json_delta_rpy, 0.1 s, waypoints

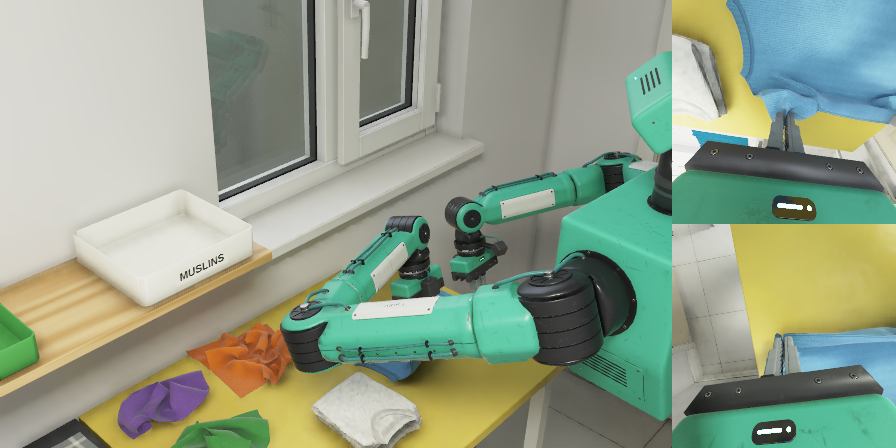R 497 -140 838, -31 -2 -95, -9 100 0, 4. L 477 68 880, -30 -2 -95, 8 -100 -1, 4. Base. Camera -435 1129 1907, 65 -58 -49, -67 -75 0

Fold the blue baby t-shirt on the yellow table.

{"right": {"position": {"x": 7.0, "y": 0.0, "z": 0.2}, "rotation": {"roll": -0.4, "pitch": 1.5, "yaw": 0.1}}, "left": {"position": {"x": 15.9, "y": 2.0, "z": -0.1}, "rotation": {"roll": -0.5, "pitch": 2.0, "yaw": 0.4}}, "base": {"forward": -0.2, "left": -0.2, "turn_left": 0.0}}
